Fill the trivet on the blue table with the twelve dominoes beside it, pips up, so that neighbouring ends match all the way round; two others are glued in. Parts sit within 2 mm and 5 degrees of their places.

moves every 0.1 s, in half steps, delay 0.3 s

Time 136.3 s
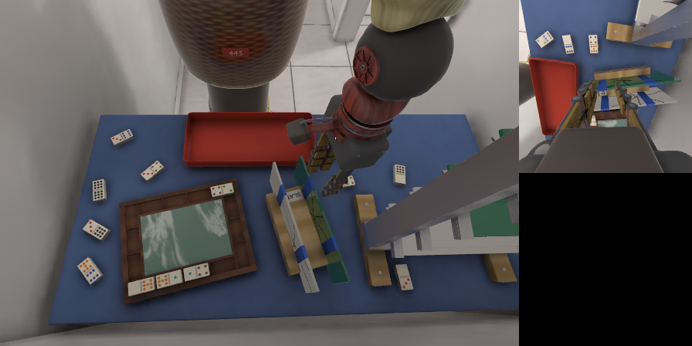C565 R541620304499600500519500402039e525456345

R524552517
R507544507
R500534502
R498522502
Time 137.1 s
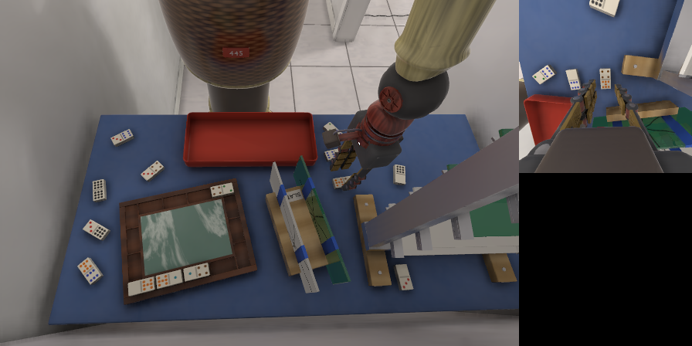C565 R554640313500600500518500402039e537471341

hold
hold
hold
hold
hold
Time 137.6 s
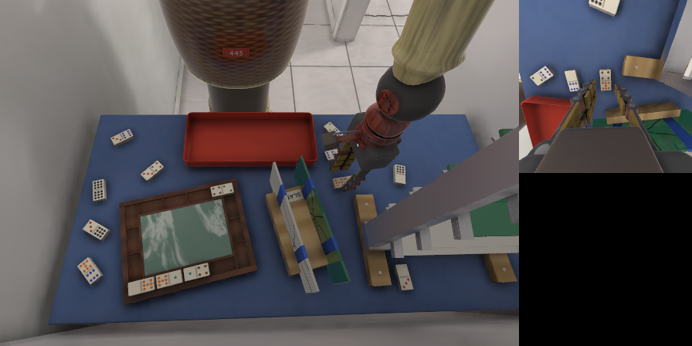C565 R554641313500600499518499402039e537471341

R496498501
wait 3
R500500502
R500506502
R498514502
R498518502
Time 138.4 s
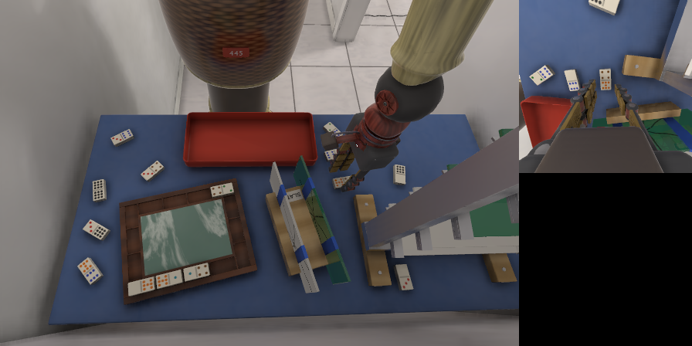C565 R554641312500600499518499402039e537472341

R498516500
R498512500500500500478
R498506502
R498502504
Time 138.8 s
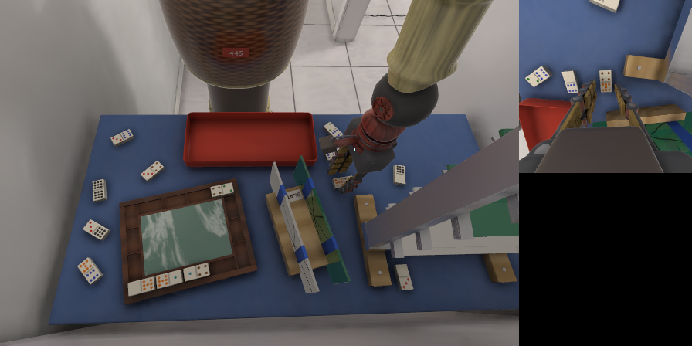C565 R554645312500600500518500402039e538475339

hold
R498498502
hold
hold
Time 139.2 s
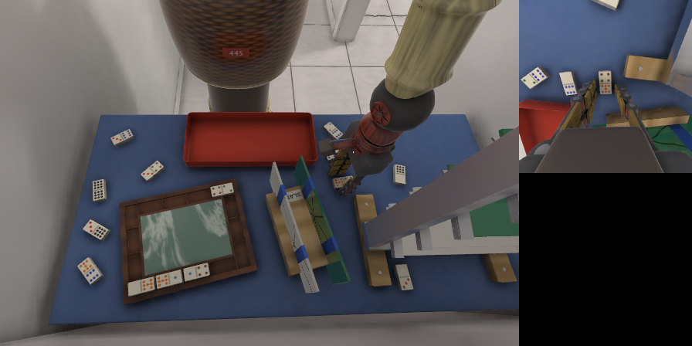C565 R554646312500600500518500402036e538476339

hold
hold
hold
R498488502500500500490
